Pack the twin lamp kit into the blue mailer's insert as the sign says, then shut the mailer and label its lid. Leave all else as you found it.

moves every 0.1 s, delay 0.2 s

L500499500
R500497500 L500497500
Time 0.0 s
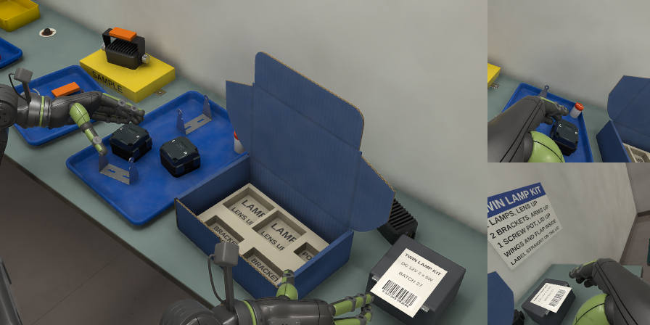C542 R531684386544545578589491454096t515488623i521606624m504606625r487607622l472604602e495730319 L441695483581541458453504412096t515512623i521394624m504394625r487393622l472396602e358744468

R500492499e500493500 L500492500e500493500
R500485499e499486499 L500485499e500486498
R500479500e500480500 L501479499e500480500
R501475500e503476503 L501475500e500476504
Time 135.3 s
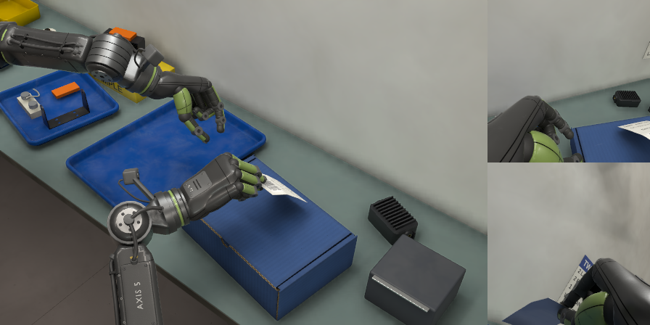C542 R508681436579550536545413521000t515539624i517549625m506545563r490542556l478541551e469710343 L486685469544578457430500428011t515472624i515435625m506457575r490460566l479461559e374654494

hold
hold
R500501499500501501500
R500504499501501501500 L501499498
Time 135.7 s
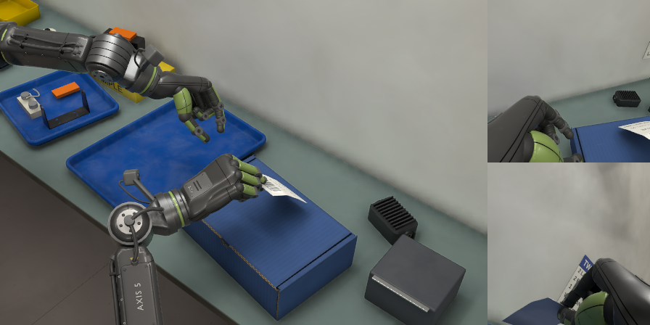C542 R508681436579550536545413521000t515539624i517549625m506545563r490543556l478542551e469710343 L486685469544578457430500428011t515472624i515435625m506457575r490460566l479461559e374654494

R499507498502501501500 L505501495500501500500
R498510497502501502500 L512503490
R496513496501501502500 L522507483501502501500
R494514494 L531510478501503500500
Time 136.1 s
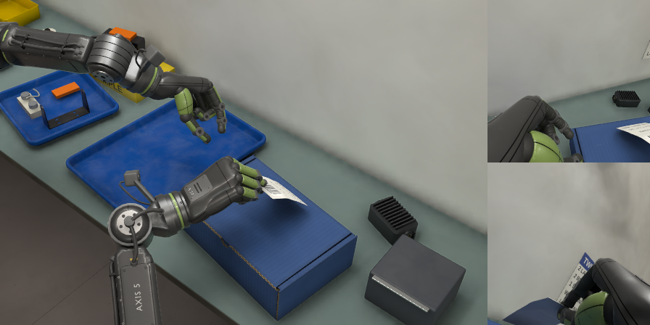C542 R508684436579550536547414519000t515539624i517549625m506545563r490543556l478542551e467711343 L487685468544578456430500429011t515472624i515435625m506457575r490460566l479461559e377655494

R493514493 L536512474500503500500e541508494
R493514493 L537513472500503500500e541507492
R494514493 L534512472501503499500e538508490
R494514494 L528514474500503500500
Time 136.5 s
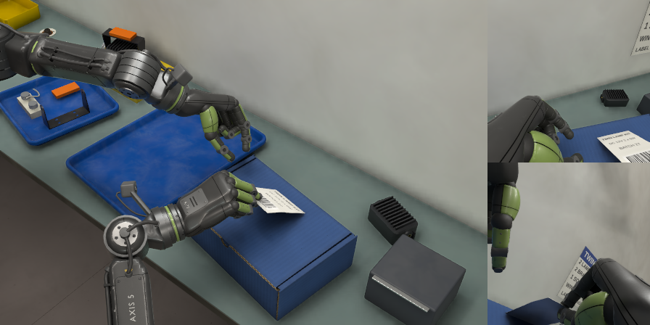C542 R505690434578551536548414518000t515539624i517549625m506545563r490543556l478542551e465714339 L501690459541579454427499432011t515472624i515435625m506457575r490460566l479461559e395658492

R494511495 L519514476500502500500
R495511496 L510514479
R497508497 L504513483
R498505497e501500498 L501512487
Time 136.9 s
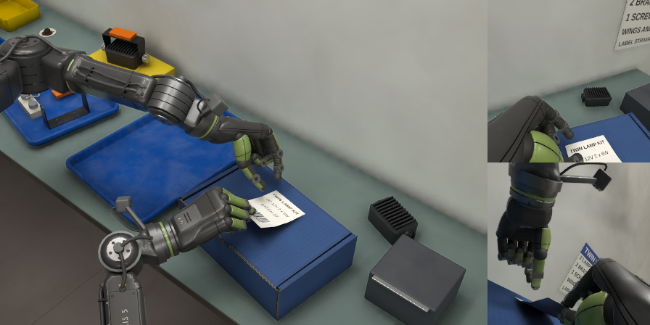C542 R503696432578551536548414518000t515539624i517549625m506545563r490543556l478542551e463716336 L512697448540579453424499435011t515472624i515435625m506457575r490460566l479461559e406663487

Re502499499 L500511492
L499510497
R499499499 L499507499
L499505499
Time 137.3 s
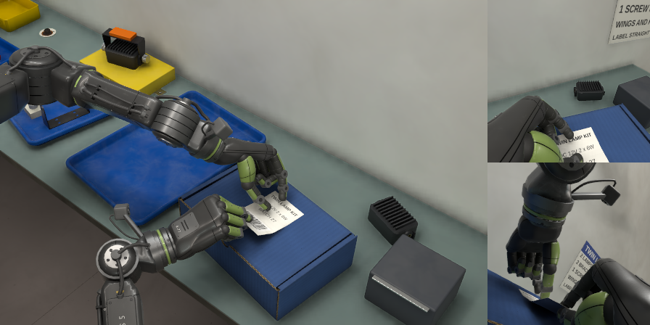C542 R502699432578551536548414518000t515539624i517549625m506545563r490543556l478542551e463716335 L513703443540579453424500435011t515472624i515435625m506457575r490460566l479461559e407666486

hold
Rt504513496i501496498 Lt498500500
L499504498t497500501i499498501
hold
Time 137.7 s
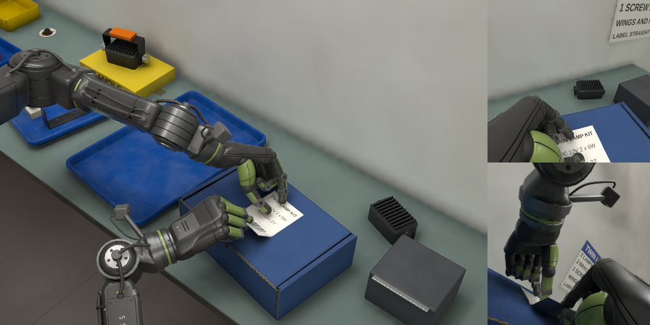C542 R502699432578551535548414518000t515539624i517549625m506545563r490543556l478542551e463716335 L513703443540578453424500435011t517472624i515436625m506457575r490460566l479461559e407666486

Rt502510497i500497499
R499496499501500500500t501503499i500499500 Lt497500500
Rt500499500i500501501 Lt496500499
R499495499t500497500i500503501 Li500498500
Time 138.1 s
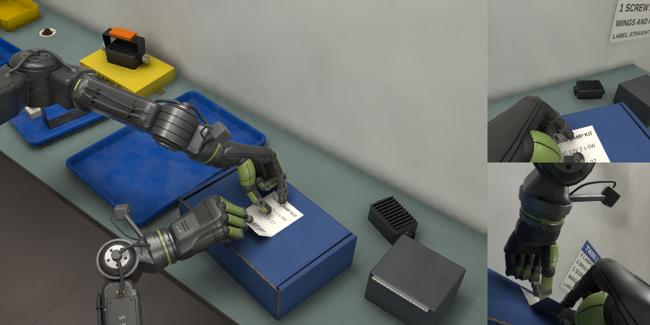C542 R502699432578551535548414518000t515539625i517550625m506545563r490543556l478542551e463716335 L513703443540578453424500435010t516471625i515436626m506457575r490460566l479461559e407666486

R499494499t500496499i499505501 Li500497500
R499494499t500489499i498516501m500499505r500498504l501498503 L499505499t496500500
R498494498t500490498i498516501m500499506l500499503 Li499497500
Rt500492498i498512500m500500506r500498507l500499504
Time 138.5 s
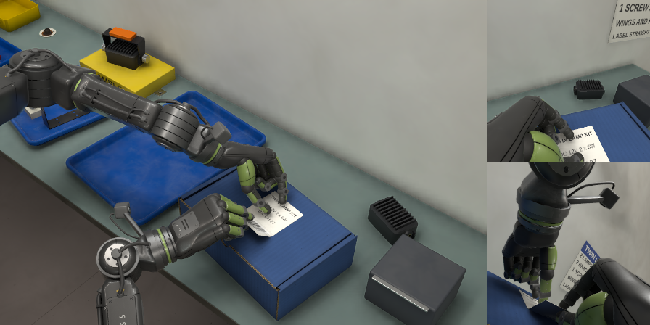C542 R503698432578551536548414518002t515532625i517552626m506545563r490543556l478542551e463716336 L513703443540578453424500435011t516471624i515435625m506457575r490460566l479461559e407666486

R497495499i500502499m500498504r500500504l500499502 Lt495501500
R496495498i500498499m500499504r500500502l501498504 Li499498501
Rt501502500m500499503r500500502l501499504
R496496498t501503500m500500502
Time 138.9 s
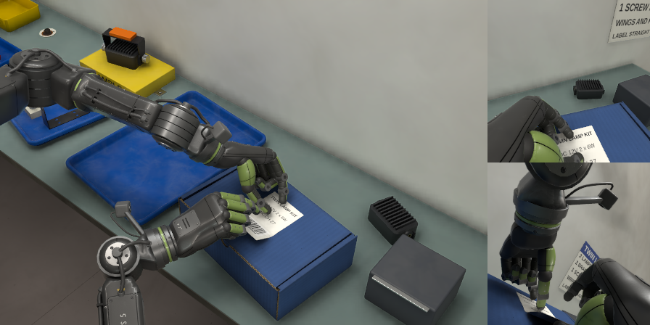C542 R503697432578551535548414517018t515521624i515565626m507543570r490541562l478540555e463716336 L513703443540578452424500435011t516471624i515435625m506457575r490460566l479461559e407666486

R496497498t501504500m500501502r500500502
R496497498t500505500r500500502l500500501 Lt495500500
R496497498t500505500
R495497496t500505500 Lt494500500
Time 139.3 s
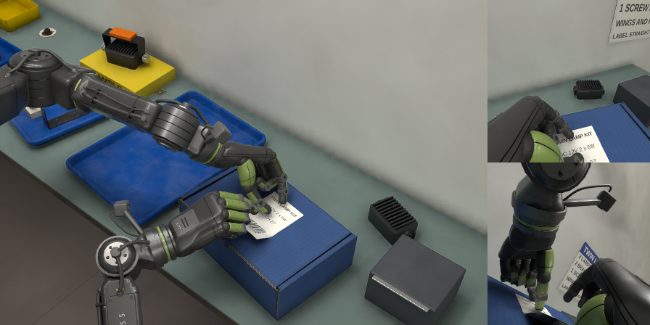C542 R502697431578551536548414517016t515522624i515564626m507543573r490541565l479539559e463716336 L513703443541578453424500435011t516472624i515435625m506457574r490460566l479461559e407666486

R494497495t500505500 Lt494501500
R492496493
R489496491t499505499 L499504499i499497500
R489495488 L499502499
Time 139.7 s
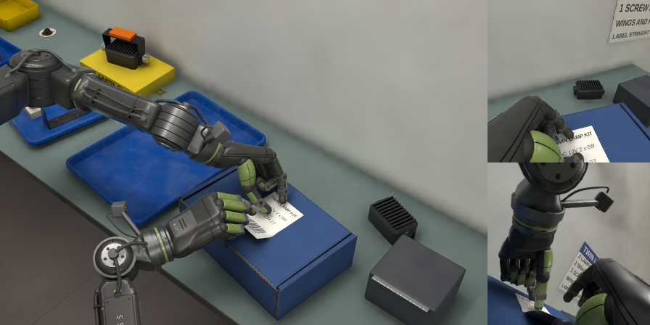C542 R501697430578551536548414517014t517524625i515564626m507544574r490541566l478539560e462717335 L513703443540578452424500435011t516472625i515435625m506457574r490460566l479461559e407666486

R493495486t499502500 L499498499t494500499
R496492480e503501486 L497494498
R499490473t500501500e506500480 L494490496i500501500
R503487465500501499500e507500472 L489491490t501500500i500502500
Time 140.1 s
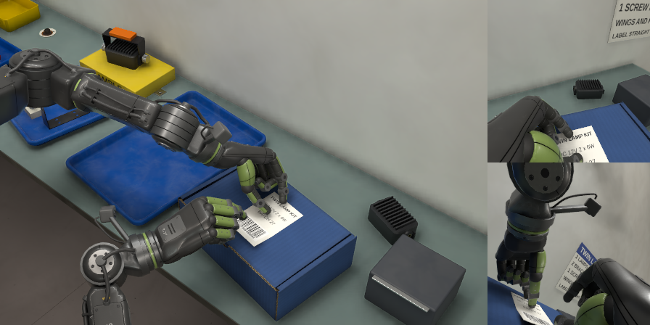C542 R497694425578551536548414517010t515529624i515564626m507544574r490541566l478539560e462718330 L513703443540579453424499435012t512471624i515433625m506456575r490460566l479461559e407666486

R507485459501501498500e508498466 L484495484t504500501
R512484455501501497500e511496460 L483499484t505500501
R515485453502501496500e511493456 L486502487
R516485454502501496500e510489454 L492506493t502500500
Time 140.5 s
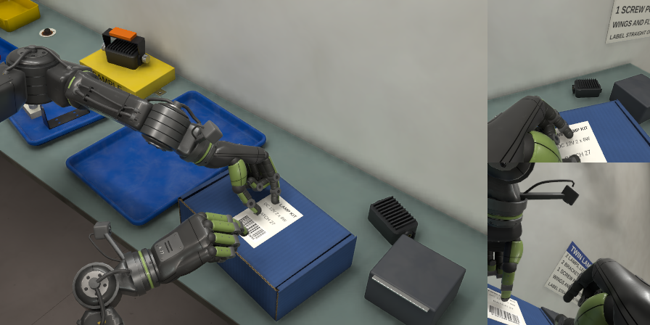C542 R500689409579549536547413516009t515530624i515564626m507544574r490541566l478539560e466717316 L507700438540579453424500435012t512472624i515434626m506457574r490460566l479461559e405666487

R514486458501501497500e508486457 L497508497500500501500
R510490469501501498500e505488467 L499508499
R506493480501501498500 L500506499500500499500
R503496491 L499505500502500498500
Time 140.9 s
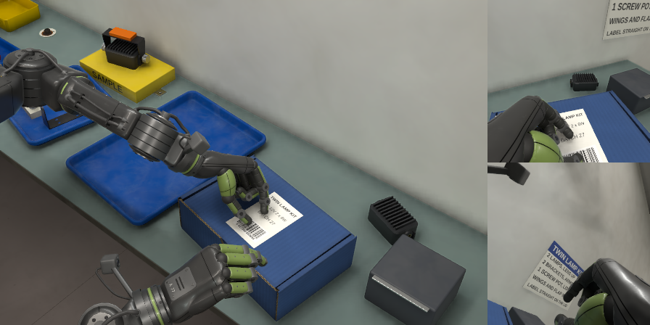C542 R506683392582545536543411514009t515530624i515564626m507544574r490541566l478539560e469713300 L504703436540579453424499435012t515472625i515434626m506457574r490460566l479461559e404667487

L499505499503500497500
L499505499504500496500t498500500
L500504499504500496500
R500500499 L500504499503500497500t496500500
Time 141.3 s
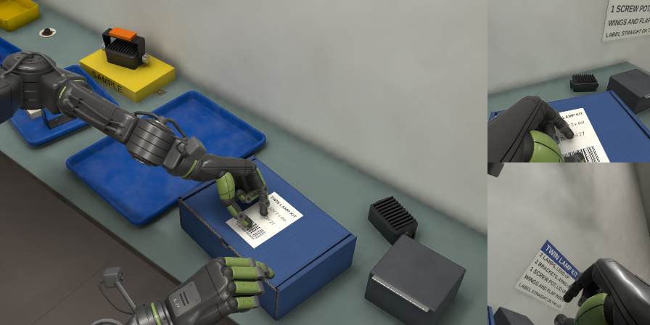C542 R508681387583543536541410513009t515530624i515564626m507544574r490541566l478539560e469711295 L504703436543578455424504435011t518472624i515435625m506457574r490460566l479461559e403669487

L500505499503500498500t495500500
hold
Lt494500500
hold
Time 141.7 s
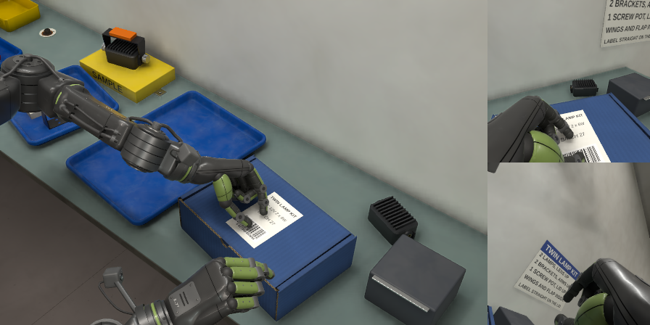C542 R507681387583543535541410513009t515530624i515564626m507544574r490541566l478539560e469711295 L504703436546578458424510436011t518472624i515435626m506457574r490460566l479461559e402670487

Lt493500500
Lt492500500
hold
R501500501 Lt492500499
R502500502 Lt492501499
Lt491501499
hold
R500500500
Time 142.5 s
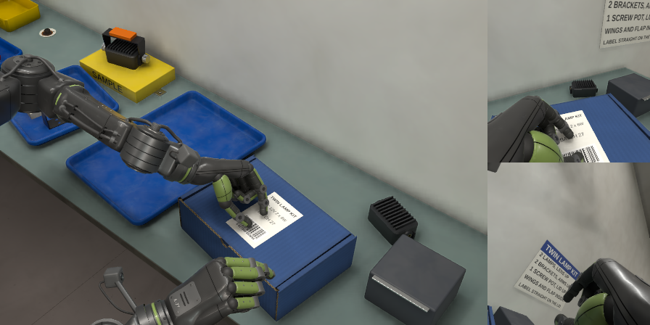C542 R508682387583543535541410513009t515530624i515564626m507544574r490541566l478539560e469711295 L504703436546578458424510436011t517471624i515435626m506457574r490460566l479461559e403670487

Lt491501500
Rt500488500i500512500 L500504501t490515500i500488500
Rt500484500i500516500 L500501501500499501500t490519500i500486500
L499495501t490521499
L495488501499500502500t492519499e499488504
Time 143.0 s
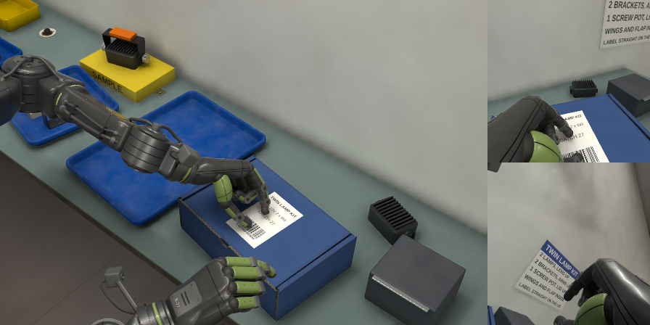C542 R508682387583543535541410513018t515524624i515570626m507544574r490541566l478539560e469711295 L504703436547578458424510435017t515474624i515428626m506457575r490460566l479461559e403670487

L489482506498500502500t495513499
L480478511498500501500t504500501
L471479516498499501500t507493501
L465481521497499501500t507491501
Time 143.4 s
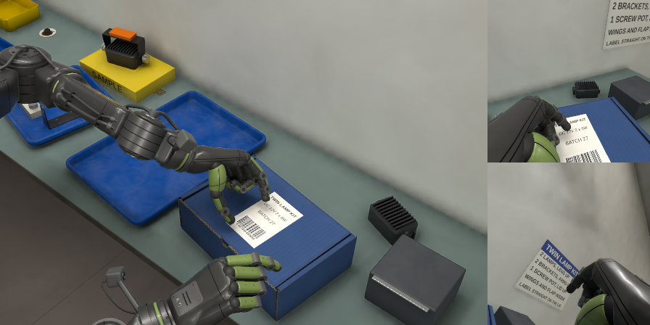C542 R508682387583544535542410513033t515514624i515580626m507544574r490541566l478539560e470711295 L500696439545578456425506435041t508495623i515421626m506457575r490460566l479461559e398664490

L463481523497499501500
L461481523497499501500
L462482521497499501500t501499500
L465483520497499501500
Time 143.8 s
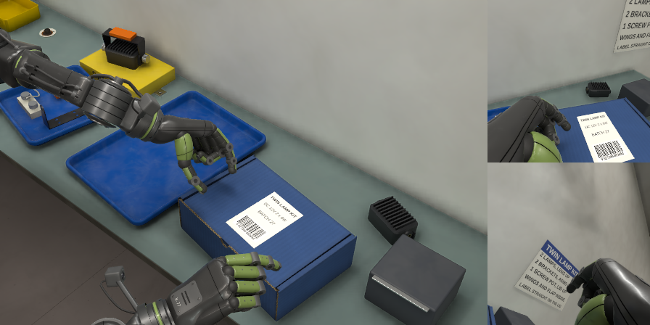C542 R508682387583543536541410513033t515514624i515580626m507544574r490541566l478539560e470711295 L484688449544577454426502433033t514486624i515421626m506457575r490460566l479461559e379658494

L472486516
L481490511499500500500
L490494505499500500500
L496498501
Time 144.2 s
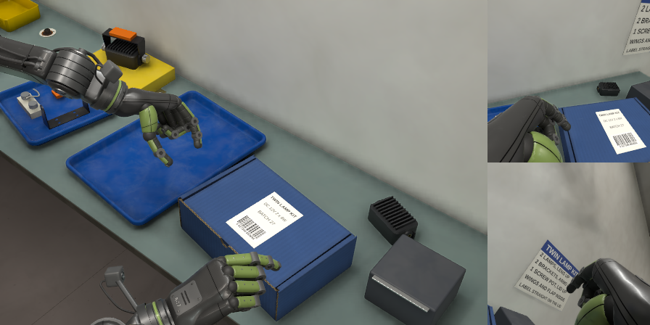C542 R508682387583543535541410513033t515514624i515580626m507544574r490541566l478539560e470711295 L471682456545576452427500432032t515486624i515421626m506457575r490460566l479461559e362653493

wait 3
L500499499
R499499498
hold
hold
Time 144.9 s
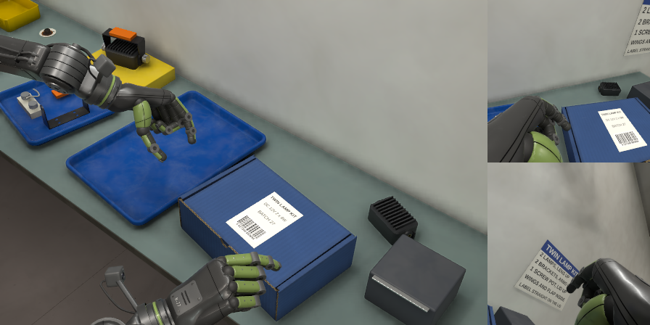C542 R508682387583543535541410513033t515514624i515580626m507544574r490541566l478539560e469711295 L470682456544576452427500432032t515486624i515421626m506457575r490460566l479461559e361652493

hold
hold
hold
hold
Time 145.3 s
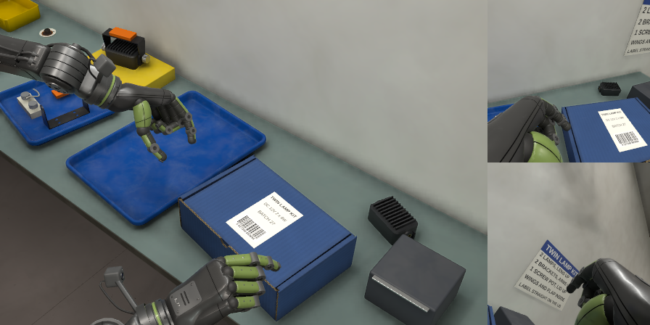C542 R508682387583543535541410513033t515514624i515580626m507544574r490541566l478539560e469711295 L470682456544576452427500432032t515486624i515421626m506457575r490460566l479461559e361652493

hold
hold
hold
hold
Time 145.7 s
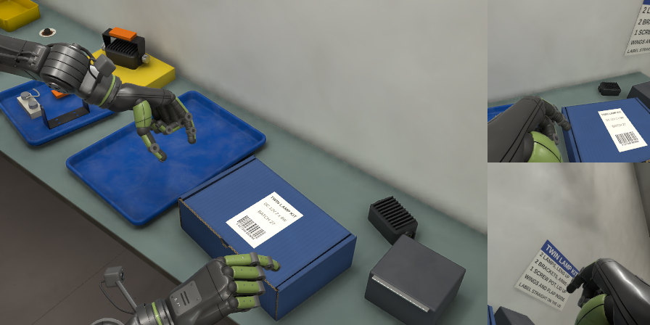C542 R508682387583543535541410513033t515514624i515580626m507544574r490541566l478539560e469711295 L470682456544576452427500432032t515486624i515421626m506457575r490460566l479461559e361652493

done
